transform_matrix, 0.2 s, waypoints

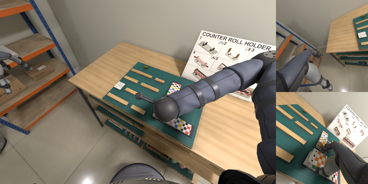R 392 -147 78, 3 -2 -100, 83 -56 4, 52, tips 15 14 125, 24 80 126, 6 80 125, -10 42 56, -22 42 51. L 449 414 270, 0 0 -100, -100 0 0, 96, tips 15 12 123, 23 -106 124, 6 -106 125, -10 -40 67, -21 -39 60. Base. Head -3 51. Camera 126 -4 560, 63 -4 -78, -6 -100 0
right matrix: 0.563 0.826 0.033 0.392 0.827 -0.562 -0.021 -0.147 0.001 0.039 -0.999 0.078; gripper: 0.052; thumb: 0.015 0.014 0.125; index: 0.024 0.080 0.126; middle: 0.006 0.080 0.125; ring: -0.010 0.042 0.056; little: -0.022 0.042 0.051
left matrix: 0.001 -1.000 -0.002 0.449 -1.000 -0.001 0.002 0.414 -0.002 0.002 -1.000 0.270; gripper: 0.096; thumb: 0.015 0.012 0.123; index: 0.023 -0.106 0.124; middle: 0.006 -0.106 0.125; ring: -0.010 -0.040 0.067; little: -0.021 -0.039 0.060
base: 0.000 0.000 0.000
head: -0.059 0.891

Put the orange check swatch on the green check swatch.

right matrix: 0.562 0.826 0.033 0.392 0.827 -0.562 -0.017 -0.147 0.004 0.037 -0.999 0.077; gripper: 0.037; thumb: 0.015 0.025 0.123; index: 0.023 0.075 0.125; middle: 0.006 0.075 0.125; little: -0.022 0.041 0.051
left matrix: 0.001 -1.000 -0.002 0.449 -1.000 -0.001 0.002 0.414 -0.002 0.002 -1.000 0.271; middle: 0.005 -0.106 0.125; ring: -0.010 -0.040 0.066
